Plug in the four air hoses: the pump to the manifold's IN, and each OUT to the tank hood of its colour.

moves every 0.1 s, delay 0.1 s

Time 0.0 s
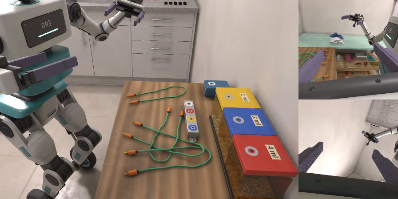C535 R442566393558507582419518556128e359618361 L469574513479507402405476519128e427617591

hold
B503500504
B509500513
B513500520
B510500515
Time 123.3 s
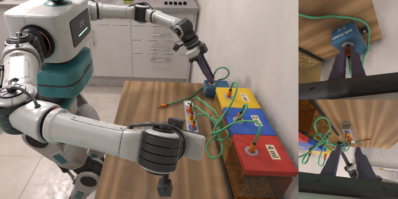C535 R526607366528557577406500534036e437570342 L574632477553581476541500591012e493578553

L499514501
L498518502502499503500
L498522503502499505500
L497526503503500506500
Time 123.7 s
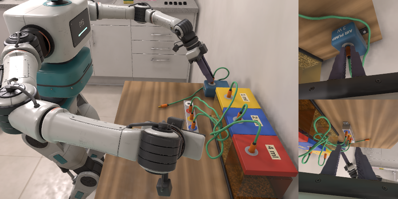C535 R525607366528557577406500534036e437570342 L574633477553582477540500591012e493578552

L496529504503500506500
L496530505503499506500
L495533505504499507500
L495534505
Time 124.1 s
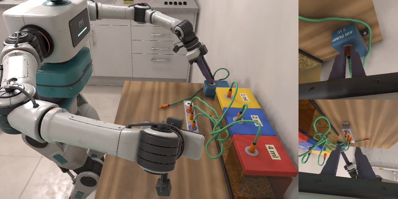C535 R525607366528557577406501534036e437570342 L574633477553582477540500592012e493579552

L496531505
L497521503502500504500
L499510501501500502500
L500502500500501501500
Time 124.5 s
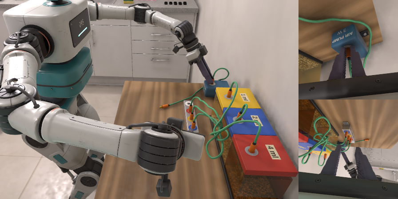C535 R526607366528557577406500534036e437570342 L574634477553582477540500592012e493579552

L500497499500501500500
L500494499500500499500
L500492499
hold
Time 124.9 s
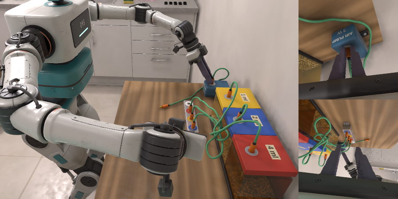C535 R526607366528557577406500534036e437570342 L574634477552582477541500591012e493579552

hold
L500494499499500499524
L500496499
hold
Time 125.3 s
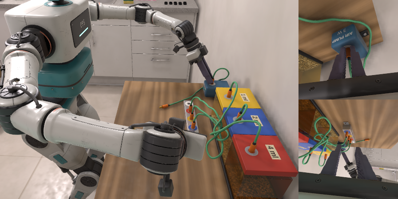C535 R526607366528557577406500534036e437570342 L574634477552582477541500591012e493579552

hold
hold
L498504502
hold
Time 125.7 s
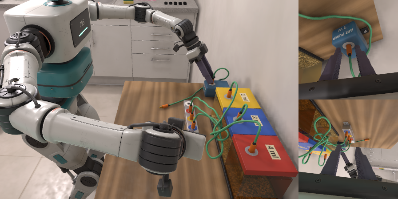C535 R526607366528557577406500534036e437570342 L574632477553581476541500591036e493578552

hold
hold
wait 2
L500502501
hold
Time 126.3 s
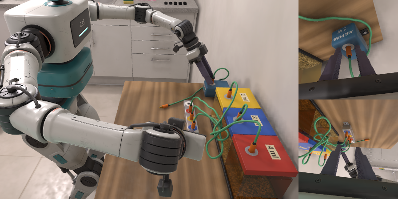C535 R526607366528557577406500534036e437570342 L574633477553582476541500591036e493579553

hold
hold
L492489503
L484476507
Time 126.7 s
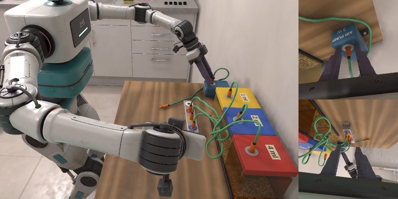C535 R526607366528557577406500534036e437570342 L573632478553582476541500591036e492578554

L478465510
L474462510500499501500
L471466503498495509500
L468474495495491518500
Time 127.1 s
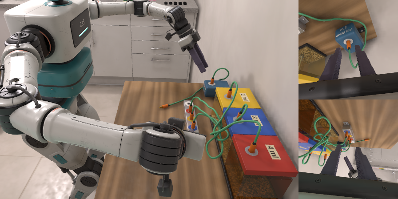C535 R526607366528557577406500534036e437570342 L562616481550584477537503593036e490570561

L468485486495488523500
L469494482496486526500
L470499477497485526500
L470503475499484525500
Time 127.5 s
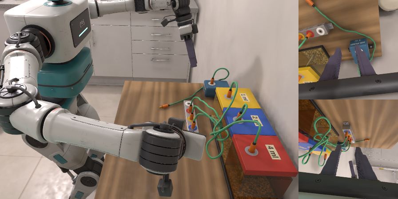C535 R526607366528557577406500534036e437570342 L548612474521595478513520597036e494566550

L469507473501484525500
L469510472502484525500
L470514472503484524500
L472517473505484523500
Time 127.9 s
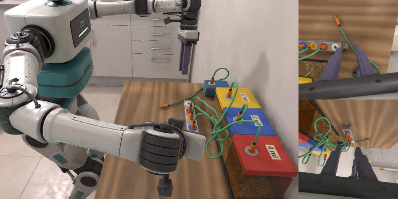C535 R526607366528557577406500534036e437570342 L535617462489598482482516597036e495566530

L473523475506486521500
L475528477506488518500
L481531483504492511500
L487530488502497505500
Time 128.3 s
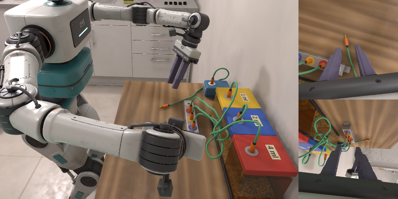C535 R526607366528557577406500534036e437570342 L523630451466593486462500593036e492572513

L493525493500499501500
L496520496
L498511499
L500503500
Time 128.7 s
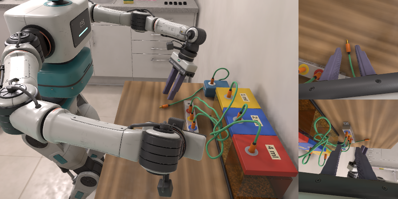C535 R526607366528557577406500534036e437570342 L522637450465593486462500592036e492577513

hold
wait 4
L501499500
hold
L500499499
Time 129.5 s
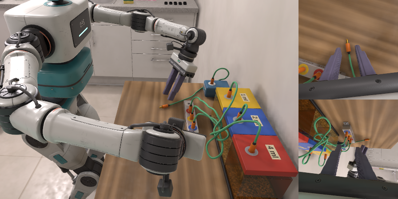C535 R526607366528557577406500534036e437570342 L522637450465593486462500592036e492577513

hold
hold
L498511499500500502490
L497521498499500503500
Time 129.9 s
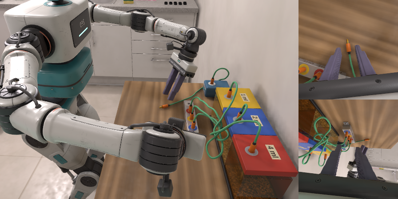C535 R526607366528557577406500534036e437570342 L522638449464592486462500592036e492577511

L496525498
L496521498499500501500
L497516499
L499511499
